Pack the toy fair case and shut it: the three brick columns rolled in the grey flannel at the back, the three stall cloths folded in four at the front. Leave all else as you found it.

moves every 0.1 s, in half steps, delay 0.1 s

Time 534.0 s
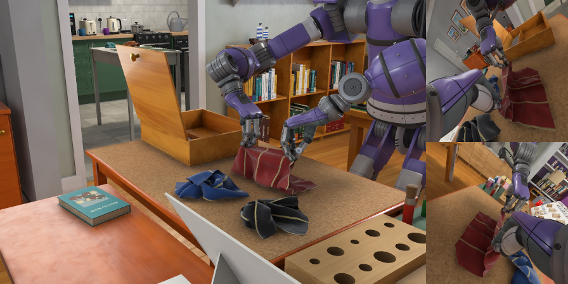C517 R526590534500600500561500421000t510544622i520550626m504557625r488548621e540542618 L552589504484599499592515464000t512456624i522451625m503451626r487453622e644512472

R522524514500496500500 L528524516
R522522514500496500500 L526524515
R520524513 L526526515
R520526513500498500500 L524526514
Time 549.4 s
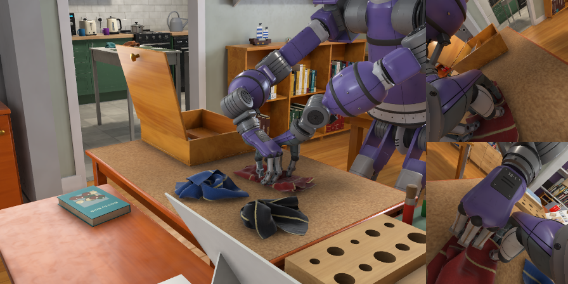C517 R537611520500600500570500429014t515529625i521558626m504559626r487552622e549547598 L550611533499600500570500429014t514469625i521436625m504443625r487444622e618520485

Rt500508499i500493499m500494499 Lt501493499i500504500m500505500r500506500
Rt500508499i500492499m500495500 L503508499t500493499i500505500m500506500r500506500
Rt501508499i500493498m500495499 Lt500494500i500505500m500506500
R500508500t501502499m500495500 Lt500494500i500505500m500506500
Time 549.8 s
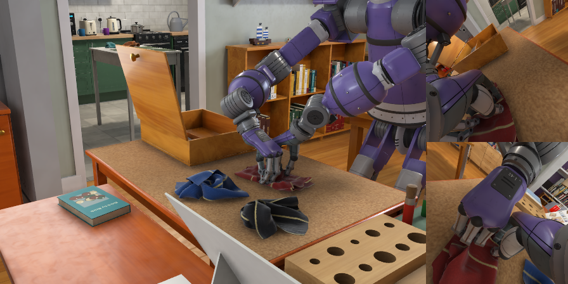C517 R537611520500600500570500429003t514535625i521552626m504552625r487548622e549547598 L550611534499600500570501429005t515464625i521440626m504448626r487450623e618520485

Rt501503499i500496499m500497500 Lt501498499i500506500m500502499r501502499
Rt502515495i499492497m500497498 Li500506500
Rt503526490i499486494m501495496 Li500507499
Rt504533486i498483492m501493495 Lt501496499i500505499m500502499
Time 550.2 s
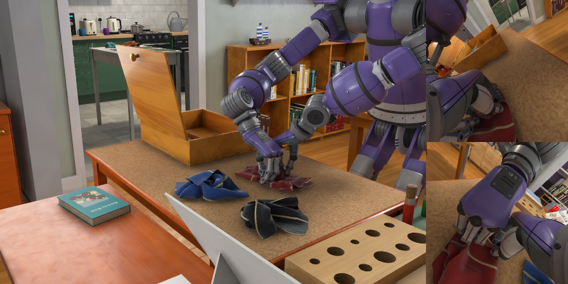C517 R537611520500600500570500429001t514535625i521550626m504550625r487547622e549547598 L550611534499600500570501429003t515465625i521445626m504449626r487452622e618520485

R499508502 Lt502484496i499508497m501505498
Lt503474490i498513494m501508496
Lt504468486i498517492m501510495
hold
hold
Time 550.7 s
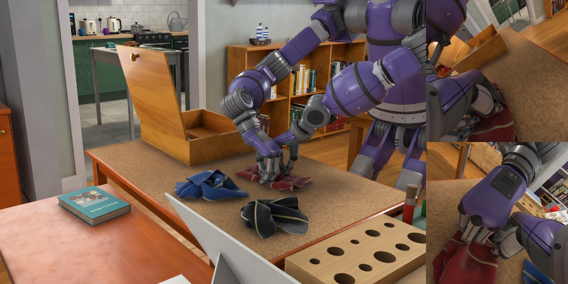C517 R537611520500600500570500429000t515536624i523550626m504551625r487547622e549547598 L550611533499600500570501429000t514463625i521447626m503450626r488452622e618520485

R499510502
hold
hold
R502508501 L501510498
hold
hold
R499510502 L501508498
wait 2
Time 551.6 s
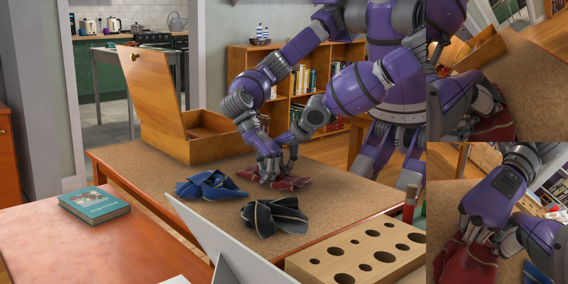C517 R537611520500600500570500429000t515536624i523550626m504552625r487547622e549547598 L550611533499600500570500429000t514463625i521447626m503450626r488453622e618520485

R499508502
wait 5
R499510502
hold
hold
hold
hold
R499508502
hold
hold
R499504502 L503506499
R499500502 L503502499
R499494502 L501494498
R500488500 L501488498
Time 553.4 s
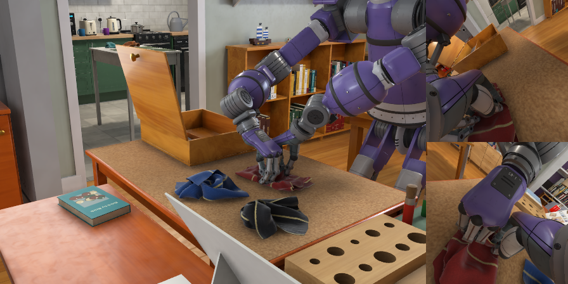C517 R537611520500600500570500429000t515536624i523550626m504552625r487547622e549547599 L550610533500600500570500429000t514463625i521447626m503450626r488453622e618520485

R500482500 L500484500
R500480500 L502482501
R502480501 L502480501
R501480503 L503478499
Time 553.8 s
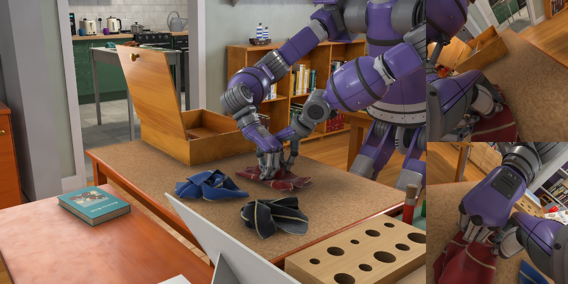C517 R537607520500600500570500429000t515536624i523550626m504552625r487547622e548546600 L550607533500600500570500429000t514463625i521447626m503450626r488453622e619517484

R501476503500502500500 L502478501501502498500
R501474503500504500500 L503474502501504498500
R502472504501506498500 L503472502500504500500
R501470506501506498500 L503470502500504500500
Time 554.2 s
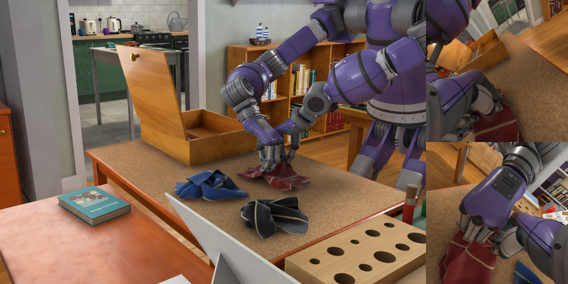C517 R537601521500600500568500427000t515536624i523550626m504552625r487547622e546546603 L551601533500600500569500427000t514463625i521447626m503450626r488453622e620514482

R503468507500506500500 L505470503500506500500e503478495
R503468507500506500500 L505468503500506500500
R503470507500506500500 L507468504500506500500
R503468507500506500500 L507466504501506498500
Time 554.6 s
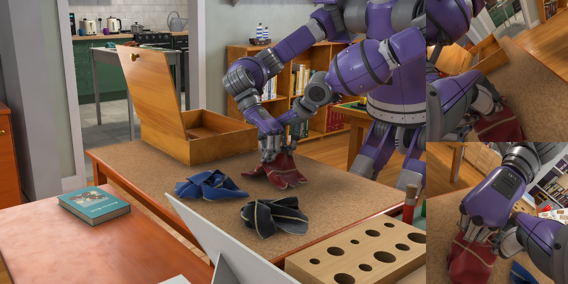C517 R537595522500600500565500424000t515536624i523550626m504552625r487547622e544545607 L552595534500600500566500424000t514463625i521447626m503450626r488453622e621510481

R503466509500506500500 L507464504501508498500
R505464511501508498500 L507464504500508500500
R505462511501508498500 L507464507500508500500
R506460509500508500500e487486520 L509462508500508500500
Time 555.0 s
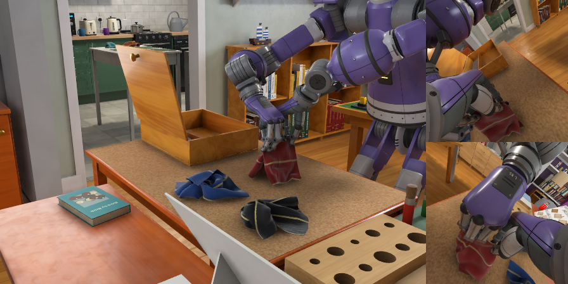C517 R538587524500600500561500421000t515536624i523550626m504552625r487547622e542543611 L554587535500600500561500421000t514463625i521447626m503450626r488453622e623507480

R505460511500508500500e487484523 L510460507500508500500
R507464512500508500500 L510462507500508500500
R505470511 L508470506
R504478505500504500500 L504478505501504498500
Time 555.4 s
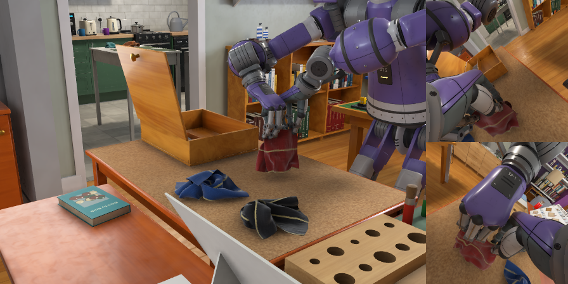C517 R540579526500600500557500418000t515537624i523550626m504552625r487547622e540541615 L555579537500600500557500418000t514463625i521447626m503450626r488453622e625503479

R501488503 L502488501
hold
hold
hold
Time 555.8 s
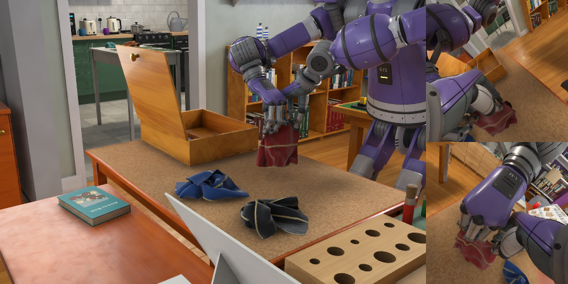C517 R540578527500600500556500417000t515537624i523550626m504552625r487547622e539540616 L556578537500600500556500417000t514462625i521447626m503450626r488453622e625503479

hold
hold
hold
hold
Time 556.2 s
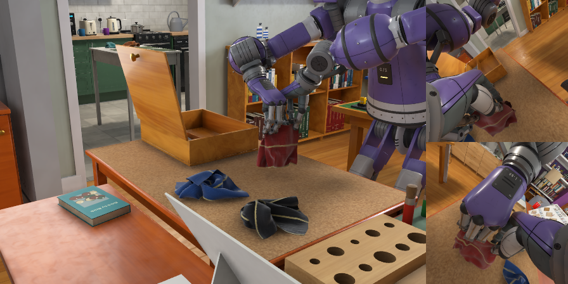C517 R540578527500600500556500417000t515537624i523550626m504552625r487547622e539540615 L556578537501600500556500417000t514462625i521447626m503450626r488453622e625503479

hold
hold
hold
hold
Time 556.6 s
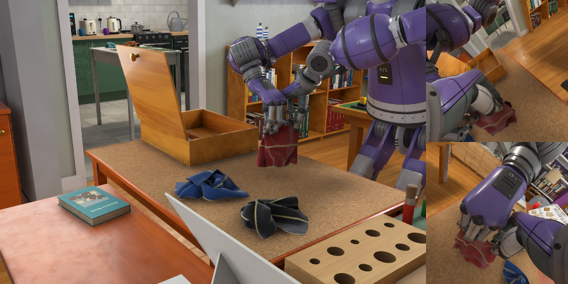C517 R540578527500600500556500417000t515537624i523550626m504552625r487547622e539540615 L556578537501600500556500417000t514462625i521447626m503450626r488453622e625503479

L500500500499500502500
hold
hold
R500498500
